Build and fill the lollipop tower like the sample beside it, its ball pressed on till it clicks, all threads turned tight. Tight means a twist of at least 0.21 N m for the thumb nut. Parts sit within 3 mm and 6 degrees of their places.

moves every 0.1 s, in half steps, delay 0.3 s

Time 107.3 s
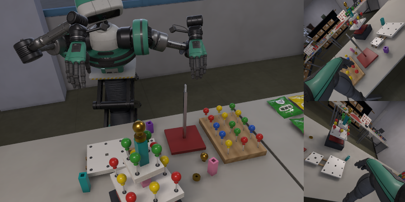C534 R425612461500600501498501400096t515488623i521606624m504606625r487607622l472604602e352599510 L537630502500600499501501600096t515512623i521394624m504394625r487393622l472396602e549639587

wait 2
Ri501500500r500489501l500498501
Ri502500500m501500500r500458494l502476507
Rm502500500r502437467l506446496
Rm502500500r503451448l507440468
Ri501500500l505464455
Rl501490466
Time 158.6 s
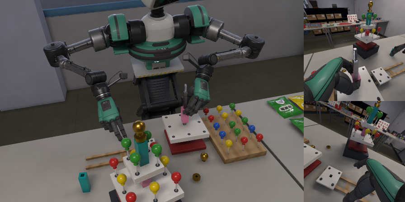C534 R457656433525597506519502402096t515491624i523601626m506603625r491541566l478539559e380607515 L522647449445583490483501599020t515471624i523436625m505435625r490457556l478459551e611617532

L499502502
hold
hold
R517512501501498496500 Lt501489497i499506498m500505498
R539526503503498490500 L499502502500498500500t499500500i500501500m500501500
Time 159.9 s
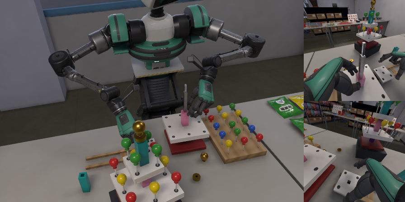C534 R478672435542590511521502402096t515491624i523601626m506603625r491541566l478539559e387616508 L528647450445583490483501599028t515475624i523432626m506432625r490457556l478459551e614618536

L598474514504500482500r500499503l500500503e524462550
R499500502 L598474514505498481500r500500502l500500502e520468546
L598476514505498481500
L597476516503498480500
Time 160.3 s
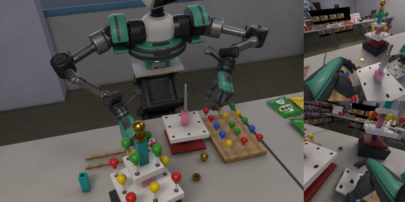C534 R479677435543590511521502402096t515491624i523601626m506603625r491541566l478539559e388618507 L550642453452587490482501598045t515483624i523423626m506423625r490459563l479461557e621611548

L596476515503498480500r500501501l501500501
L588478514504498482500
L571482510504498485500r500501501
L548488507503500490500
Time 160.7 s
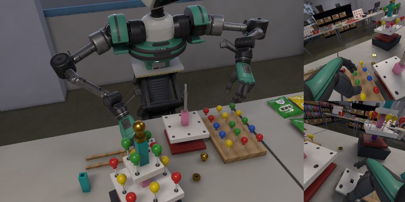C534 R479677435543590511521502402096t515491624i523601626m506603625r491541566l478539559e388619507 L572637457465593492480501598046t515484624i523423626m507422625r490459565l478461559e625605558

L523494503
L507498501
hold
hold
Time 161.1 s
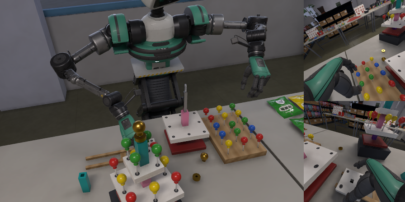C534 R479677435543590511521502402096t515491624i523601626m506603625r491541566l478539559e388619507 L586633459474596494480501598046t515484624i523423626m507422625r490460566l479461559e626602564

R500518500t500505501i501500500m500498500
R500534500501500498500t500507501i501498500m500495500
R500536500t500506500i500498500
R500528500t500504500i500500499m500495500
R499516502t500503500m500495500
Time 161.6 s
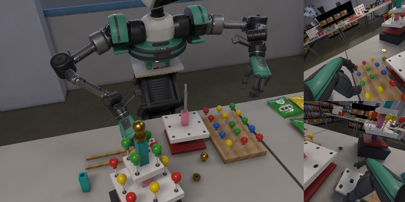C534 R479678435543590511521501402095t515492624i523601626m506602625r491541566l478539559e388619507 L586633459474596494480501598046t515484624i523423626m507422625r490460566l479461559e626602564

Rt500499500i500507498m500495500
Ri500507498m500495500
Rt500505501i500503499m500499500
R500500500t500516501i500497501m500496500r499500497l501500498
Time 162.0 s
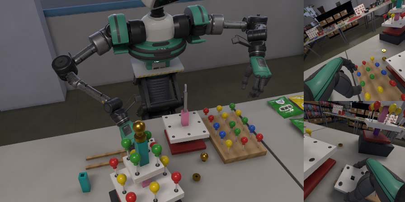C534 R479684435544589511521502402084t515497624i524597627m506596625r491541566l478539559e389621507 L586633459474596494480501598046t515484624i523423626m507422625r490460566l479461559e626602564

Rt500524501i500492502m500492500
Rt500523500i500493501m500488499r500500497l501500497
Rt500521500m500487499r500500497
Rm500486499l501500498
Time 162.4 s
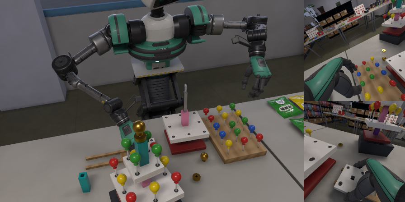C534 R479685435543589511521502402082t516499625i523599627m506595625r490541566l479539559e389621507 L586633459474596494480501598046t515484624i523423626m507422625r490460566l479461559e626602564

Rr500500497l500500498
Rl500500498
R500496500r500501497l500500498
R500478500
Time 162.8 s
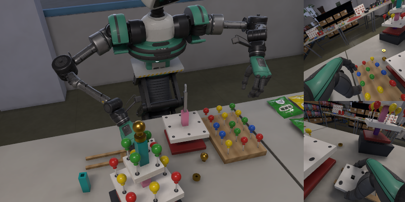C534 R479685435543589511521502402079t516502625i524596627m506595625r490540561l479540555e389621507 L586633459474596494480501598046t515484624i523423626m507422625r490460566l479461559e626602564

R501456498r500501497l500501498
R504430501500502500500
R510412503e492470497
R518402507r499501499l500501499e499472492
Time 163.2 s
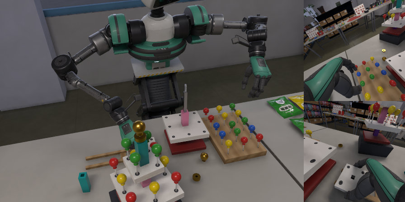C534 R479683435543589511521502402079t516502625i524596627m506595625r490541559l479540553e389621507 L586633459474596494480501598046t515484624i523423626m507422625r490460566l479461559e626602564

R525402507500502500500e502474488
R528402510e508480483
R531402509500502500500e512484479
R531402509
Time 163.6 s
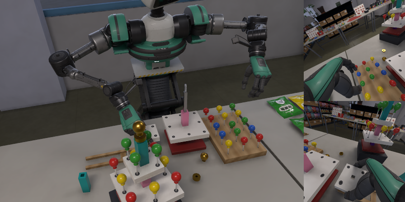C534 R482663436544589511520502402079t516502625i524596627m506595625r490542556l478541551e387615506 L586633459474596494480501598046t515484624i523423626m507422625r490460566l479461559e626602564

R529402508500502500500
R528402510500504500500
R528402510
R528406510500502500500
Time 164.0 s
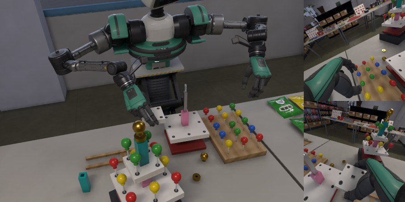C534 R488641437544589510518502402079t516502625i524596627m506595625r490542556l478541551e390611502 L586633459474596494480501598046t515484624i523423626m507422625r490460566l479461559e626602564

R527412508
R521430506500502500500
R513452503e518478484
R506476502
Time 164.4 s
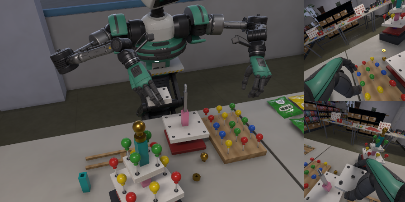C534 R494620439544590509516502401079t516502625i524596627m506595625r490542556l478541551e396607495 L586633459474596494480501598046t515484624i523423626m507422625r490460566l479461559e626602564

R502492501
hold
hold
R524498509
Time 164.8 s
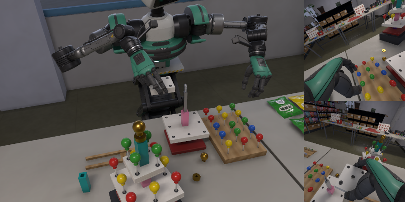C534 R497612440544590508515502401079t516502625i524596627m506595625r490542556l478541551e400603491 L586633459474596494480501598046t515484624i523423626m507422625r490460566l479461559e626602564

R546498519502500501500
R564498525
R573500527500498503500
R576500530
R569500529500498503500
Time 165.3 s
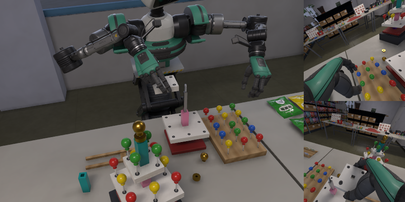C534 R500612441544590508515502401079t516502625i523596627m506595625r490542556l478541551e404603488 L586633459474596494480501598046t515484624i523423626m507422625r490460566l479461559e626602564

R545510520
R521520509e512502494
R508528503e496506502
R500528500
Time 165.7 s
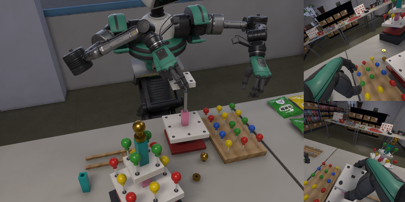C534 R518612448541591509516503401079t516502625i523596627m506595625r490542556l478541551e416602481 L586633459474596494480501598046t515484624i523423626m507422625r490460566l479461559e626602564

R499532502
R499536502
R500534500
R500532500
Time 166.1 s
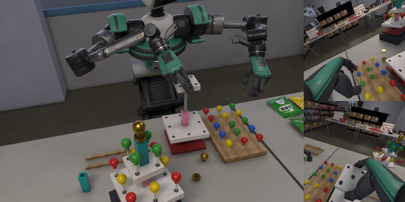C534 R520617449541591509516503401079t516502625i524596627m506595625r490542556l478541551e417604481 L586633459474596494480501598046t515484624i523423626m507422625r490460566l479461559e626602564

R499520502
R500508500
R500500500
hold
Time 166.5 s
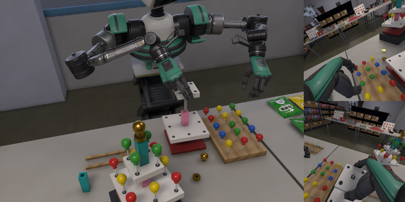C534 R520625449541591509517503401079t516501625i523596627m506595625r490542556l478541551e416607482 L586633459474596494480501598046t515484624i523423626m507422625r490460566l479461559e626602564

hold
hold
R500520500
R500542500
R500560500
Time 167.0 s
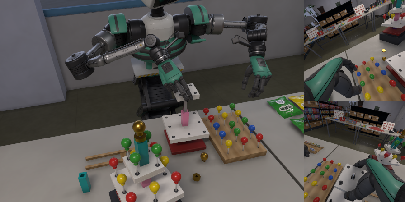C534 R520626449541591509517503401079t516501625i523596627m506595625r490542556l478541551e416608482 L586633459474596494480501598046t515484624i523423626m507422625r490460566l479461559e626602564

R500566500
R500562500e491520508
R500550500
R500538500
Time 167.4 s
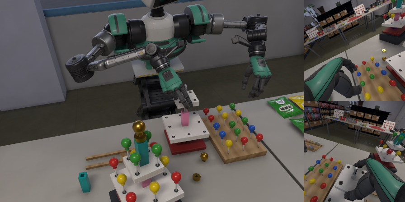C534 R520636449541591509517503401079t515501625i523596627m506595625r490542556l478541551e414612483 L586633459474596494480501598046t515484624i523423626m507422625r490460566l479461559e626602564

R500528500
R500514500
hold
R500506500
